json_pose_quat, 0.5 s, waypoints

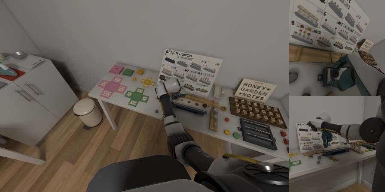R 540 -326 883, -1 1 -100, 46 -89 -1, 34, tips 15 22 124, 24 71 126, 6 72 126, -10 40 61, -22 39 57. Base. Camera 70 -16 1517, 63 -11 -77, -17 -99 0
{"arm": {"position": [0.540, -0.326, 0.883], "rotation": [0.004, -0.972, -0.234, 0.003], "gripper": 0.034, "thumb": [0.015, 0.022, 0.124], "index": [0.024, 0.071, 0.126], "middle": [0.006, 0.072, 0.126], "ring": [-0.010, 0.040, 0.061], "little": [-0.022, 0.039, 0.057]}, "base": [0.000, 0.000, 0.000]}

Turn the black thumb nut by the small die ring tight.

{"arm": {"position": [0.539, -0.326, 0.883], "rotation": [0.002, -0.697, -0.717, 0.001], "gripper": 0.032, "middle": [0.006, 0.071, 0.126], "ring": [-0.010, 0.040, 0.066], "little": [-0.021, 0.039, 0.060]}}
